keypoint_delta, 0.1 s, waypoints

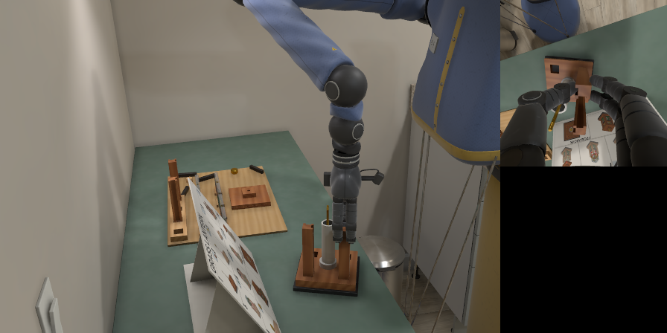R 187 684 1097, 0 100 -2, -20 -2 -98, 18, tips 0 -21 176, 15 19 178, -15 19 177. Base. Camera 850, -2 41 91, 100 6 0

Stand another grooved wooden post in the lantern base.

R500500500498500494500500505t500501500i500499500m500500500 B500500500
